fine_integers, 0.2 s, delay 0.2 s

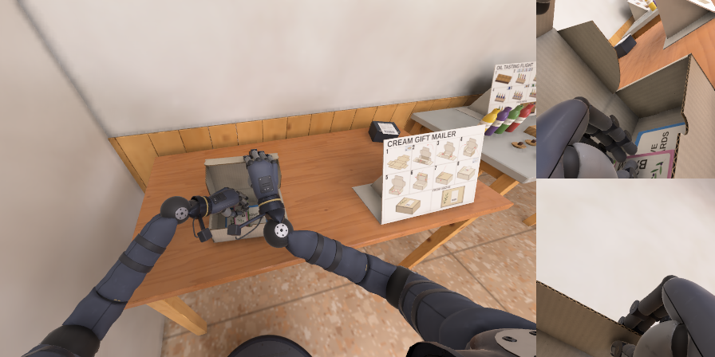R 568 -14 1035, 96 21 -19, 19 0 98, 0, tips 15 39 123, 21 51 125, 4 51 125, -12 50 123, -28 52 110. L 532 25 844, 21 -34 -92, -46 79 -40, 6, tips 16 -40 120, 20 -61 126, 4 -61 126, -12 -61 122, -28 -63 109. Base. Head -8 44. Camera 126 -12 1380, 72 -10 -69, -14 -99 0
56772,-1402,103539,12576,15008,12817,0,1515,3885,12334,2054,5075,12500,374,5110,12464,-1235,5011,12260,-2757,5237,10957,53159,2476,84354,-7796,28612,-5962,577,1565,-4027,12037,2049,-6127,12586,438,-6081,12581,-1216,-6124,12176,-2767,-6323,10948,0,0,0,-1382,7684

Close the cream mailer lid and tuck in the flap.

57471,-1352,100114,11141,13718,13605,0,1874,7065,10696,1931,3261,11599,432,4556,12216,-1146,4206,11895,-2599,4990,10867,53078,2768,82277,-7848,28827,-5621,4491,1375,-170,12535,2051,-6122,12587,441,-6076,12583,-1218,-6130,12180,-2763,-6321,10949,-3,-1,2,-1386,7684
